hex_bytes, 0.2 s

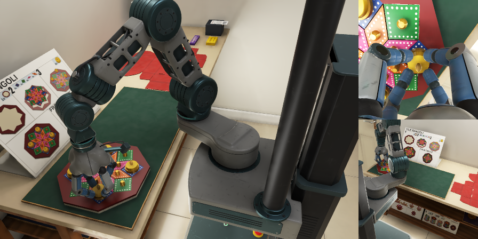R -253 610 522, 0 100 0, -61 0 -79, 31, tips 0 -25 157, 25 0 157, 0 25 157, -25 0 157. Base. Camera 665, -2 59 81, 100 4 0

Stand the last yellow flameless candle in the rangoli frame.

801805819800800800E69800800800800800800800800800800800800800800800
